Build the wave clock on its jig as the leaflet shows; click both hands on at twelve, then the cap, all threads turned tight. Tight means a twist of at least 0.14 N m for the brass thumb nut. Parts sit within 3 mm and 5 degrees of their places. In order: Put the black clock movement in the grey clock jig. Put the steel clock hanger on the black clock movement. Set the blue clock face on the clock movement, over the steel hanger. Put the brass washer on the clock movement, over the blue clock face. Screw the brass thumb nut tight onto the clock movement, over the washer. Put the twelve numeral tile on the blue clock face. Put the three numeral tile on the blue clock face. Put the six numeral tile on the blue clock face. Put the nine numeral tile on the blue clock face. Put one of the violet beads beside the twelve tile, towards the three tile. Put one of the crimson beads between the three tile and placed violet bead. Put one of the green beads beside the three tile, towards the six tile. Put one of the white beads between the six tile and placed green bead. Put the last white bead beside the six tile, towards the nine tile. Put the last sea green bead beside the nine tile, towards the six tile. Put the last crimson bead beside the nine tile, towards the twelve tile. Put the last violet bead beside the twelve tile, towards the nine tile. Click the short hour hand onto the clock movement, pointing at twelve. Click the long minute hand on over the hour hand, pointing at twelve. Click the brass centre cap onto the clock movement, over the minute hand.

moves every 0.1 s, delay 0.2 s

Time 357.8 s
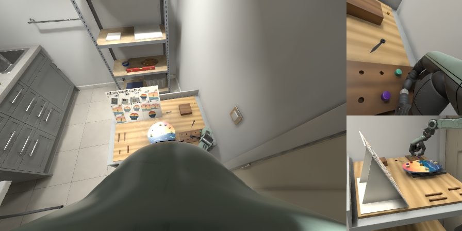C558 R563737342500600500546500589001t522541628i524570631m508552578r487550570e501666245

R500473500
R494467499500502500500m500501499r500501499
R479471496500507500500
R465481493500512501500
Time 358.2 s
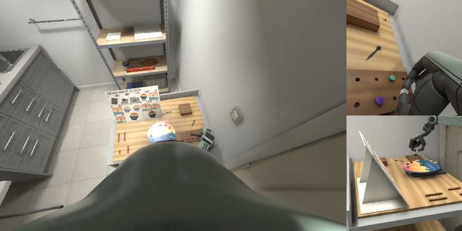C558 R562727342500600500547500588001t522541628i525570631m508553577r487550568e501666244

R457491492500514501500
R455498492500514500500
R457501492500513500500
R460501493500512501500
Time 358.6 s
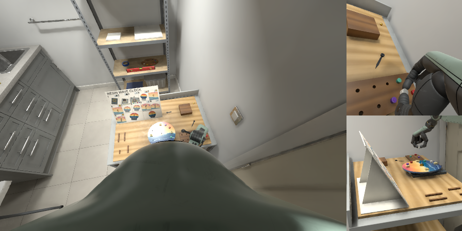C558 R547720339500600500562500578002t522541628i525570631m508554576r487551567e496666236

R461501493500512501500
R460500493500511501500
R459500492499510501500
R458501492499509501500
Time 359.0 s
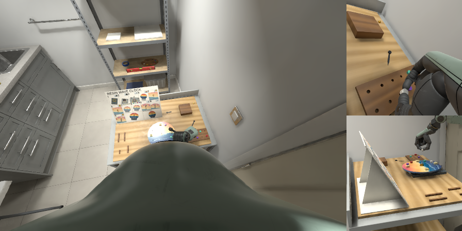C558 R528720336501600501576499565002t522541628i525570631m508554576r487551567e497665227

R457501493500508501500
R456501493499506502500
R454501492499505502500
R452501491499504501500
